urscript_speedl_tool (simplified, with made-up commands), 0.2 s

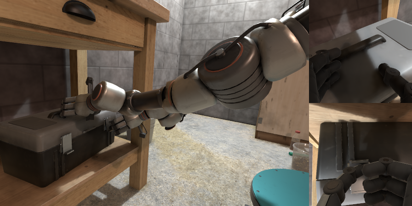R -168 277 742, -85 49 19, -22 0 -98, 0, tips 0 0 145, 23 11 109, 0 11 108, -23 11 109. L -284 188 653, -66 39 64, 74 22 64, 63, tips 0 40 145, 23 -41 147, 0 -41 147, -23 -44 146. Base. Camera 389, 1 21 98, 100 -6 0

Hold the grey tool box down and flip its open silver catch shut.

right: speedl(in_tool([0.003, -0.004, 0.046, 0.00, 0.00, 0.00]), a=5)
right: rq_move(255)
right: set_thumb([0.000, 0.000, 0.000])
right: set_index([0.000, 0.000, 0.000])
right: set_middle([0.000, 0.000, 0.000])
right: set_ring([0.000, 0.000, 0.000])
left: speedl(in_tool([0.001, 0.002, -0.003, 0.00, 0.00, 0.00]), a=5)
left: rq_move(107)
left: set_thumb([0.000, 0.007, 0.001])
left: set_index([0.000, 0.000, 0.000])
left: set_middle([0.000, 0.000, 0.000])
left: set_ring([0.000, 0.008, 0.000])
set_base([0.000, 0.000, 0.00])
